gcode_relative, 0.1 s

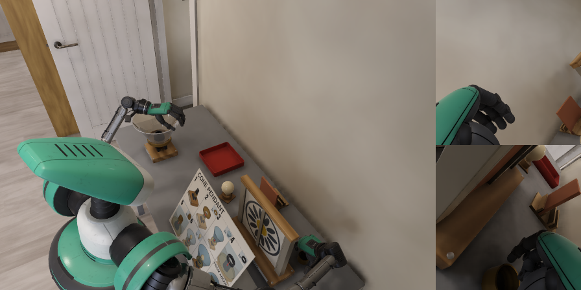R 564 -403 26, 17 -3 -98, 22 98 1, 43, tips 15 7 125, 15 86 126, 6 44 75, -10 40 66, -21 39 60. L 508 263 338, 37 -52 -77, -45 63 -63, 35, tips 15 -22 124, 21 -72 125, 4 -72 125, -12 -72 121, -28 -75 109. Base. Camera -123 -559 1141, 55 51 -66, 69 -72 2

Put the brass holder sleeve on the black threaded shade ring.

T1 G91 G1 X0.0 Y-0.2 Z-0.6 A0.0 B0.0 C0.0 S42.5
T2 G91 G1 X0.0 Y0.0 Z0.0 A0.0 B0.0 C0.0 S34.8
